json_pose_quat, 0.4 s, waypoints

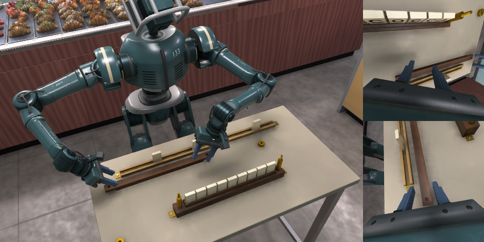R 384 -316 914, 0 62 -79, 100 1 1, 46. L 468 17 971, 0 -39 -92, -31 -88 37, 46. Base. Camera 1137 -306 1834, -69 26 -67, 37 93 -3
{"right": {"position": [0.384, -0.316, 0.914], "rotation": [0.230, -0.666, -0.671, -0.232], "gripper": 0.046}, "left": {"position": [0.468, 0.017, 0.971], "rotation": [0.194, 0.968, -0.153, 0.033], "gripper": 0.046}, "base": [0.000, 0.000, 0.000]}

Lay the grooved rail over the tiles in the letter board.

{"left": {"position": [0.434, 0.035, 0.966], "rotation": [0.233, 0.856, -0.445, 0.120]}}
